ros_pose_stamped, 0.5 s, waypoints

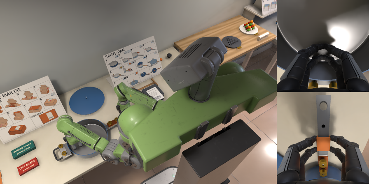R 478 93 876, 0 0 -100, -100 -9 0, 31, tips 18 -21 146, 18 25 146, -18 24 146, -18 -23 145. L 454 443 838, 0 0 -100, -100 -9 0, 0, tips 19 7 146, 18 -2 145, -18 -4 146, -18 5 146. Base. Camera -262 354 2041, 57 -28 -77, -48 -88 -3
right_pose: {position: {x: 0.4784, y: 0.0933, z: 0.8760}, orientation: {x: -0.738, y: 0.674, z: -0.001, w: 0.001}}
right_gripper: {position: 0.0309}
right_thumb: {thumb_x: 0.0182, thumb_y: -0.0214, thumb_z: 0.1458}
right_index: {index_x: 0.0184, index_y: 0.0255, index_z: 0.1457}
right_middle: {middle_x: -0.0184, middle_y: 0.0241, middle_z: 0.1460}
right_ring: {ring_x: -0.0184, ring_y: -0.0229, ring_z: 0.1455}
left_pose: {position: {x: 0.4543, y: 0.4428, z: 0.8377}, orientation: {x: -0.737, y: 0.676, z: -0.001, w: 0.002}}
left_gripper: {position: 0.0000}
left_thumb: {thumb_x: 0.0185, thumb_y: 0.0072, thumb_z: 0.1456}
left_index: {index_x: 0.0184, index_y: -0.0018, index_z: 0.1454}
left_middle: {middle_x: -0.0184, middle_y: -0.0039, middle_z: 0.1457}
left_ring: {ring_x: -0.0184, ring_y: 0.0052, ring_z: 0.1457}
base: {forward: 0.0000, left: 0.0000, turn_left: 0.000}

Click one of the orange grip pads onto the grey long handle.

right_pose: {position: {x: 0.4790, y: 0.0933, z: 0.8654}, orientation: {x: -0.738, y: 0.674, z: -0.001, w: 0.001}}
right_gripper: {position: 0.0160}
right_thumb: {thumb_x: 0.0182, thumb_y: 0.0096, thumb_z: 0.1298}
right_index: {index_x: 0.0184, index_y: -0.0194, index_z: 0.1199}
right_middle: {middle_x: -0.0184, middle_y: -0.0217, middle_z: 0.1196}
right_ring: {ring_x: -0.0184, ring_y: 0.0192, ring_z: 0.1224}
left_pose: {position: {x: 0.4548, y: 0.4416, z: 0.8239}, orientation: {x: -0.738, y: 0.675, z: -0.001, w: 0.001}}
left_thumb: {thumb_x: 0.0185, thumb_y: -0.0225, thumb_z: 0.1260}
left_index: {index_x: 0.0184, index_y: 0.0380, index_z: 0.1119}
left_middle: {middle_x: -0.0184, middle_y: 0.0374, middle_z: 0.1123}
left_ring: {ring_x: -0.0184, ring_y: -0.0369, ring_z: 0.1123}
base: {forward: 0.0000, left: 0.0001, turn_left: 0.000}
